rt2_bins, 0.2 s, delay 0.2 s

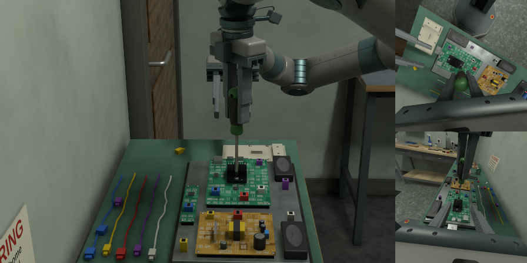R 554 -35 145, -3 88 -47, 100 4 0, 60. L 538 103 191, 0 1 -100, -63 78 1, 33. Base. Camera 497 1234 629, 10 -92 -39, -99 -10 -2

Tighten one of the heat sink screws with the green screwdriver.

0 128 128 128 128 128 128 135 128 128 128 128 128 128 209 128 128 128
